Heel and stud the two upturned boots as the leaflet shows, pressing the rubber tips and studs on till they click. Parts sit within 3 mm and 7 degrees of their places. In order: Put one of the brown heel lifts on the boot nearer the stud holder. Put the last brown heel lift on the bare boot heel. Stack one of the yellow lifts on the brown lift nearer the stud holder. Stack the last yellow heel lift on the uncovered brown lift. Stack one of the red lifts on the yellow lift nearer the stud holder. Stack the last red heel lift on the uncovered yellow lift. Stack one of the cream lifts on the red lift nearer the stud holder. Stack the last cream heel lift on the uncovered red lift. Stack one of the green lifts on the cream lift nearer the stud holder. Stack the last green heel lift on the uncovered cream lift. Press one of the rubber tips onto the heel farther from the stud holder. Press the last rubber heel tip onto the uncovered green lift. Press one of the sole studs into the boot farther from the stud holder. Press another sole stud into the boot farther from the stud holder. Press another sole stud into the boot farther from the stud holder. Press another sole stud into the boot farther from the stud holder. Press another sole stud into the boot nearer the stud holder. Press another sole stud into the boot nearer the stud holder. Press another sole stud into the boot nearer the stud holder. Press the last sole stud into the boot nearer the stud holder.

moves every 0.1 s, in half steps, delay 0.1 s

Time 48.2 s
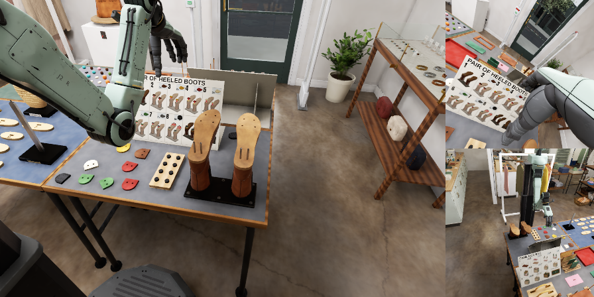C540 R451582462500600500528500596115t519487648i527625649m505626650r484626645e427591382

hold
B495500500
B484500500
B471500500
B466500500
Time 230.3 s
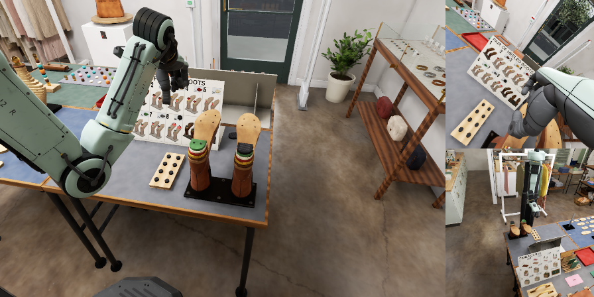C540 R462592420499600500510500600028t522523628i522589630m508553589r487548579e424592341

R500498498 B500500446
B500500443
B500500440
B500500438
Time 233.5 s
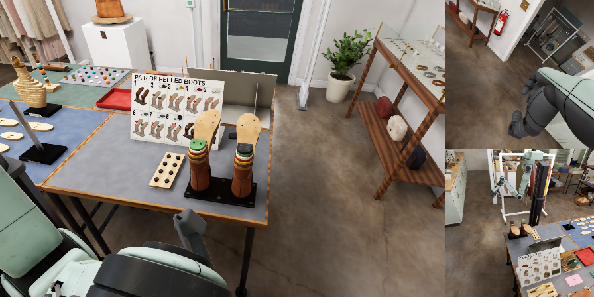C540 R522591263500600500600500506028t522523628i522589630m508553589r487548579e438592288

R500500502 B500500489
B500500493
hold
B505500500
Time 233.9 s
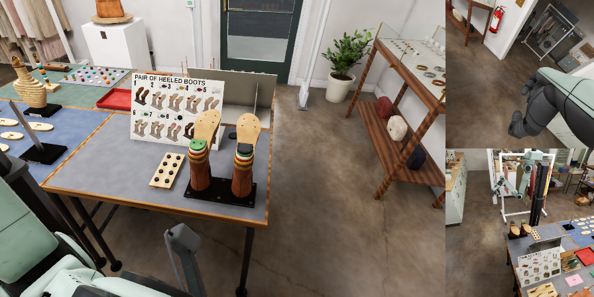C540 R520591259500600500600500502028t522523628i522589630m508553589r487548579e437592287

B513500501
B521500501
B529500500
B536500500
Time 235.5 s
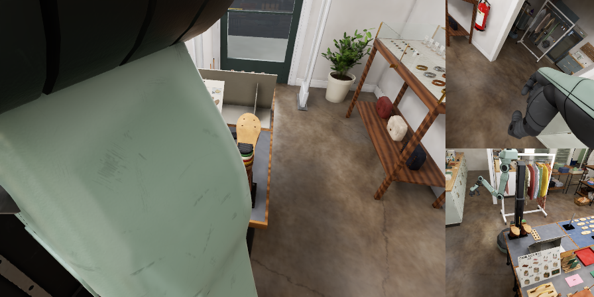C540 R591592231500600500600500503028t522523628i522589630m508553589r487548579e507592259

B540500500
B533500501
B526500501
B518500500
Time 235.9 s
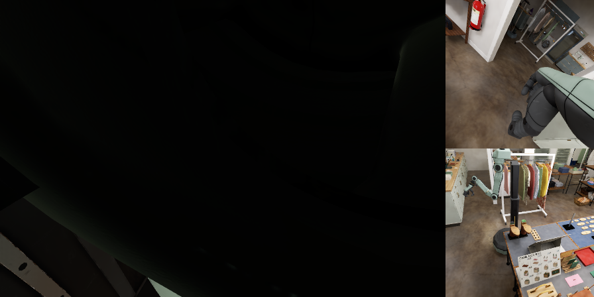C540 R608592225500600500600500503028t522523628i522589630m508553589r487548579e524592253

B509500500
hold
B502500503
B505500507
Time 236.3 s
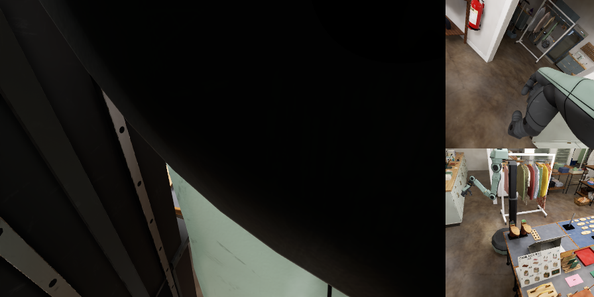C540 R612592223500600500600500503028t522523628i522589630m508553589r487548579e529592251

B508500511
B511500514
B514500517
B517500521
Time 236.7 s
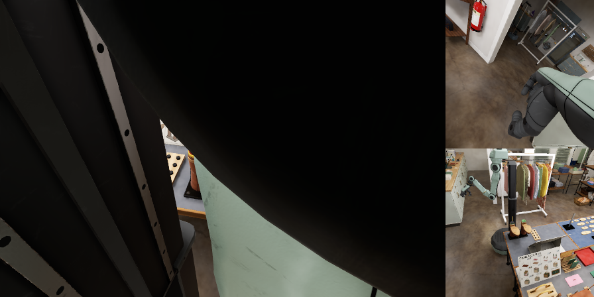C540 R617591226500600500600500506028t522523628i522589630m508553589r487548579e532592251

B519500525
B522501528
B524501531
R504502501 B527501533
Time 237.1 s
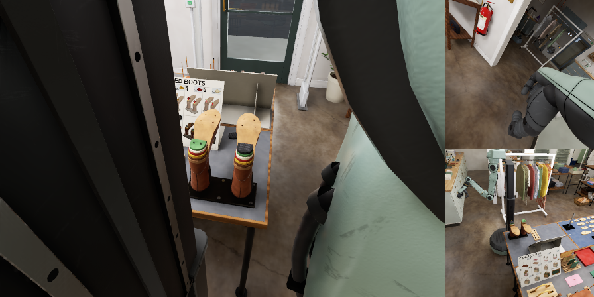C540 R627591232500600500599500513028t522523628i522589630m508553589r487548579e542592251

B529501536
B532501540
B534501543
B536502546
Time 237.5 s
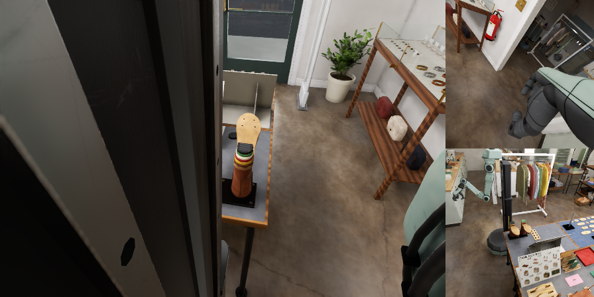C540 R643591244500600500597500524028t522523628i522589630m508553589r487548579e556592253

B539502549
R500500502 B541502550
B542502552
B544502555
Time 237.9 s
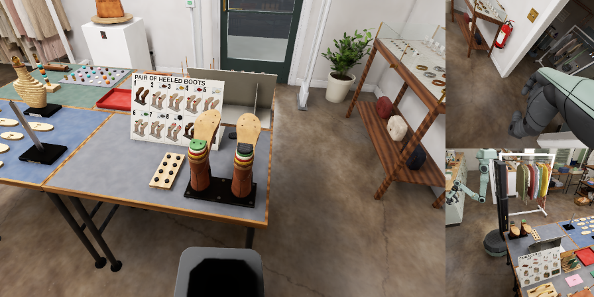C540 R661591262500600500592500538028t522523628i522589630m508553589r487548579e574592258

B546503558
B548503560
B549503560
B550503562
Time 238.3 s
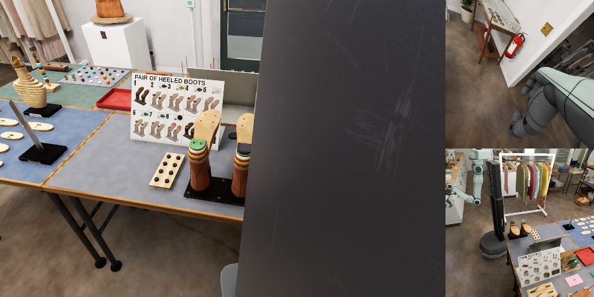C540 R679591286500600500584500554028t522523628i522589630m508553589r487548579e594592267

B552503565
B553503565
B553504567
B554504569
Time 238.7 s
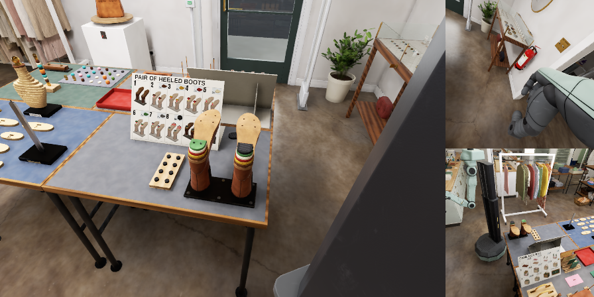C540 R695591317500600500572500570028t522523628i522589630m508553589r487548579e615592281

B555504568
R498500502 B556504568
B557504570
B557504570
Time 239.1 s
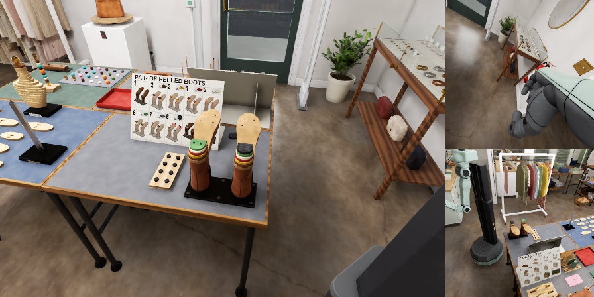C540 R703591353500600500555500584028t522523628i522589630m508553589r487548579e633592301

B556504570
B556504570
B556504570
B556504570
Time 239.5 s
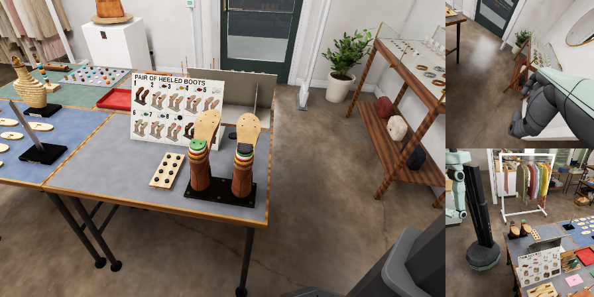C540 R704592391500600500535500594028t522523628i522589630m508553589r487548579e647592325

B556504569
B556504568
B555504568
B553504567
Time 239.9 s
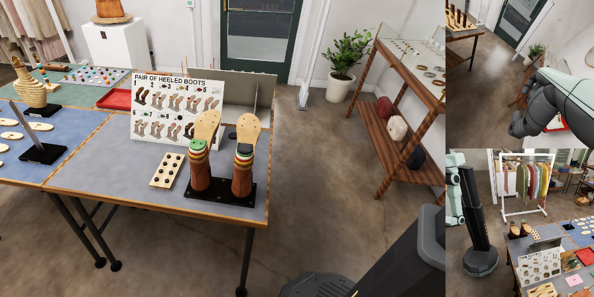C540 R697592428500600500514500599028t522523628i522589630m508553589r487548579e656592351

B552504565
B552504564
B551504562
B549504559
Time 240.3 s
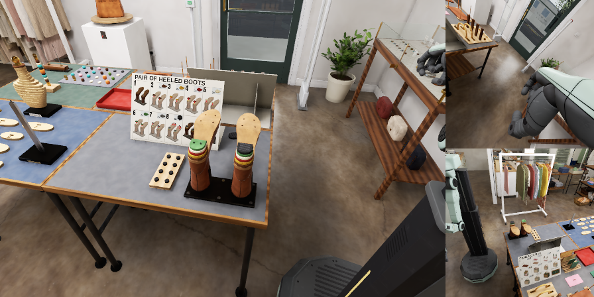C540 R682591461500600500493500600028t522523628i522589630m508553589r487548579e658592376

B547503556
B546503554
B544503553
B542503550
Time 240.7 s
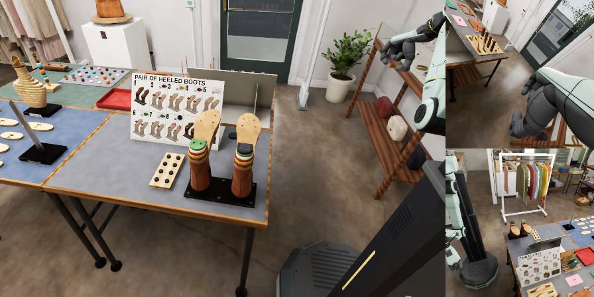C540 R664592488500600500475500597028t522523628i522589630m508553589r487548579e656592400

R500500500 B541503547
B539502544
B536502540
B534502538
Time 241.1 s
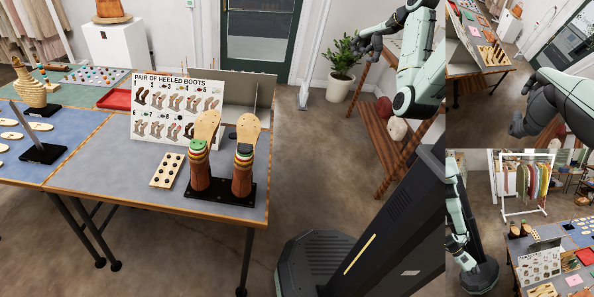C540 R644592507500600500459500591028t522523628i522589630m508553589r487548579e650592419

B532502535
B529501531
B527501528
R502498498 B525501526
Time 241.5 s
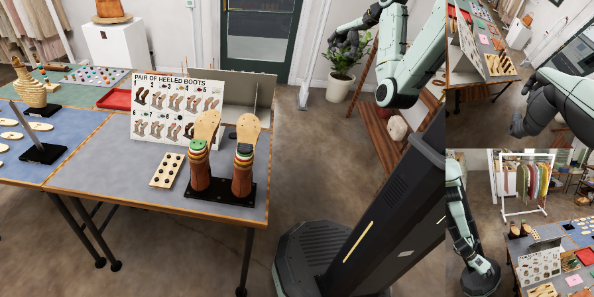C540 R626592520500600500448500585028t522523628i522589630m508553589r487548579e644592434

B522501523
B519501520
B517500517
R502500500 B514500515
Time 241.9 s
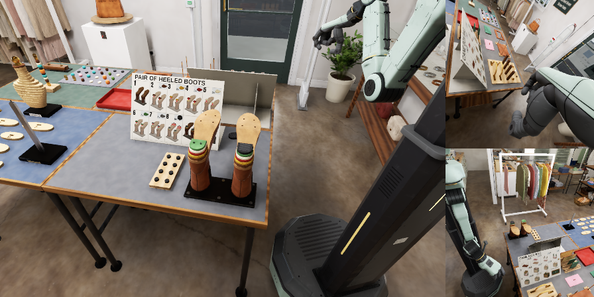C540 R613591528500600500441500581028t522523628i522589630m508553589r487548579e638592444

B512500513
B509500511
B506500508
hold
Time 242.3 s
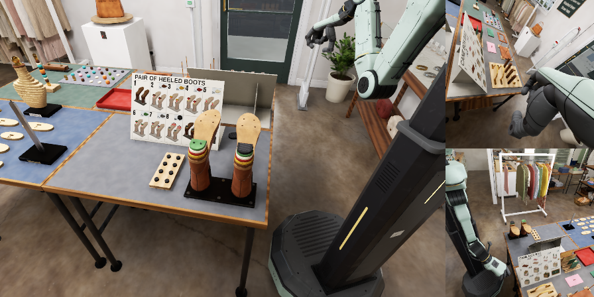C540 R607592532500600500438500578028t522523628i522589630m508553589r487548579e635592449

hold
hold
hold
hold
